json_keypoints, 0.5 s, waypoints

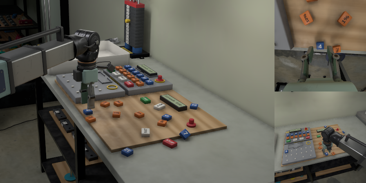R 637 361 56, 0 0 -100, 7 -100 0, 43. Base. Camera 169 -889 618, 44 82 -36, 89 -46 3
{"arm": {"points": [637.0, 360.7, 176.3, 634.7, 392.4, 56.3, 639.1, 329.3, 56.2]}, "base": [0.0, 0.0, 0.000]}

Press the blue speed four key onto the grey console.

{"arm": {"points": [637.2, 360.9, 151.2, 635.0, 392.5, 31.3, 639.4, 329.4, 31.2]}, "base": [0.0, -0.2, 0.000]}
